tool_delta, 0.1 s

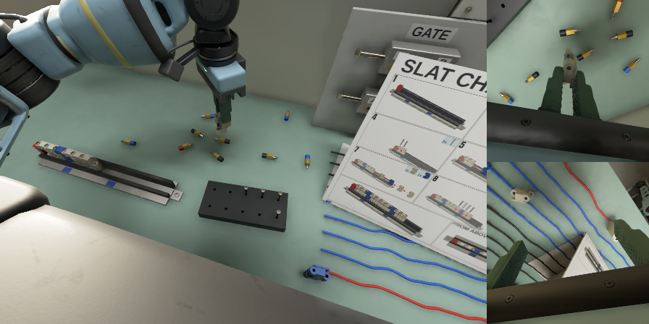R 613 280 -35, -1 100 1, -74 0 -67, 110. L -42 302 342, 0 100 0, -47 0 88, 13. Base. Head 17 54. Camera 436, 0 81 58, 100 0 0

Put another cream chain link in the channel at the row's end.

R500500500500500500500 L554508500500501508487 B500500500 E500499
